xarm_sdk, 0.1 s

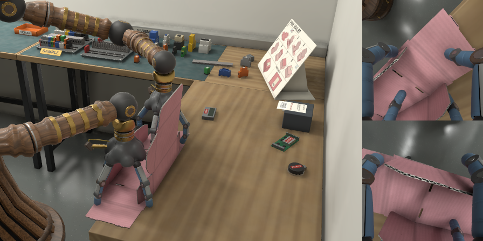R 719 -132 868, 0 0 -100, 49 87 0, 195, tips 0 -110 179, 110 0 179, 0 110 178, -111 0 179. L 734 162 888, 1 -10 -99, 2 99 -10, 121, tips 0 72 179, 77 0 179, 0 -69 179, -80 0 179. Base. Camera 1182 -1115 1707, -25 84 -49, 96 30 2
right.set_servo_cartesian([718.9, -132.1, 867.7, -179.8, 0.2, 150.9])
right.set_gripper_position(850)
right.move_thumb(0.0, -109.5, 178.9)
right.move_index(110.0, 0.2, 179.0)
right.move_middle(0.0, 109.9, 178.5)
right.move_ring(-111.1, -0.1, 178.6)
left.set_servo_cartesian([733.9, 161.6, 887.8, -174.0, 0.7, 179.0])
left.set_gripper_position(527)
left.move_thumb(0.0, 71.5, 178.8)
left.move_index(77.5, 0.2, 178.8)
left.move_middle(-0.3, -69.3, 178.9)
left.move_ring(-79.6, 0.2, 178.7)
base.move(0.0, 0.0, 0.0)

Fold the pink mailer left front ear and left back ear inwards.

right.set_servo_cartesian([717.9, -134.1, 858.7, -176.8, 0.1, 150.6])
right.set_gripper_position(805)
right.move_thumb(0.0, -107.9, 179.2)
right.move_index(109.0, -0.2, 178.6)
right.move_middle(-3.0, 100.2, 182.0)
right.move_ring(-108.9, 0.0, 179.4)
left.set_servo_cartesian([734.6, 160.6, 886.9, -174.3, 0.8, 178.9])
left.set_gripper_position(493)
left.move_thumb(0.0, 66.5, 178.8)
left.move_index(77.6, 0.2, 178.8)
left.move_middle(-0.3, -64.3, 178.9)
left.move_ring(-79.3, 0.3, 178.6)
base.move(-0.1, -0.1, 0.0)
